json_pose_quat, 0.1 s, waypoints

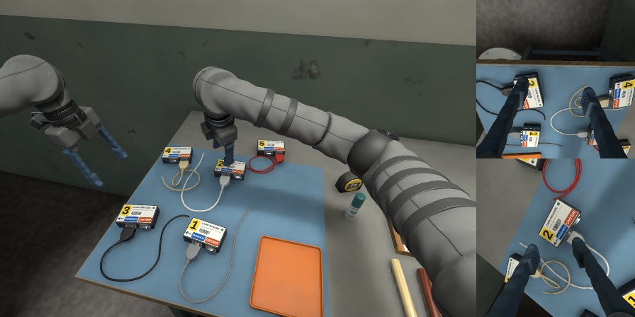R 611 -77 977, 32 -6 -95, -91 -30 -29, 52. L 601 233 988, 1 -17 -99, 85 -52 9, 84. Camera 101 -17 1432, 71 -15 -68, -20 -98 0
{"right": {"position": [0.611, -0.077, 0.977], "rotation": [0.070, -0.792, 0.588, -0.148], "gripper": 0.052}, "left": {"position": [0.601, 0.233, 0.988], "rotation": [0.076, 0.871, 0.485, -0.039], "gripper": 0.084}}

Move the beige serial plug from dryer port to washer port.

{"right": {"position": [0.624, -0.027, 0.964], "rotation": [0.050, -0.885, 0.420, -0.197]}, "left": {"position": [0.626, 0.251, 0.981], "rotation": [0.085, 0.808, 0.580, -0.052]}}
